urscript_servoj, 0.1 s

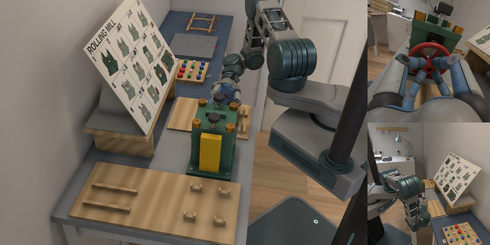R joints -31 56 69 114 -68 61 7, 328 233 73, -61 78 -14, 74 49 -46, 23, tips 0 -20 157, 22 0 157, 0 22 157, -21 0 157. Torso joints 589. Base. Camera -390 921 849, 62 -46 -63, -60 -80 0
servoj([-0.5371, 0.9727, 1.2022, 1.9929, -1.1810, 1.0598, 0.1148])
rq_move(218)
set_thumb([0.000, -0.020, 0.157])
set_index([0.022, 0.000, 0.157])
set_middle([0.000, 0.022, 0.157])
set_ring([-0.021, 0.000, 0.157])
set_torso([0.589])
set_base([0.000, 0.000, 0.0000])

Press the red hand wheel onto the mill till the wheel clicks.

servoj([-0.5553, 0.9854, 1.1952, 2.0150, -1.1616, 1.0499, 0.0920])
rq_move(241)
set_thumb([0.000, 0.001, 0.146])
set_index([-0.011, 0.002, 0.135])
set_middle([0.001, -0.013, 0.134])
set_ring([0.011, 0.002, 0.136])
set_base([0.000, 0.000, 0.0003])
